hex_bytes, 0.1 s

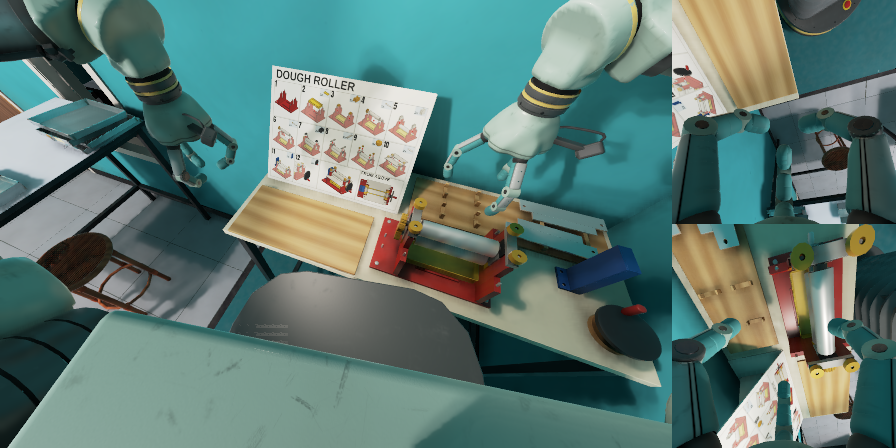R 282 315 311, -1 100 -1, -90 -2 -44, 108, tips 0 -62 147, 54 31 146, -53 31 147. L -257 315 346, 1 100 0, -13 0 -99, 35, tips 0 26 133, 22 -13 132, -22 -13 133. Base. Camera 513, 0 82 57, 100 0 0

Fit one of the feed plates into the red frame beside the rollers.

8F67338627E380F6523C7800800800800800800800800800800800800800800800BFB800800800800800800800800800800800800
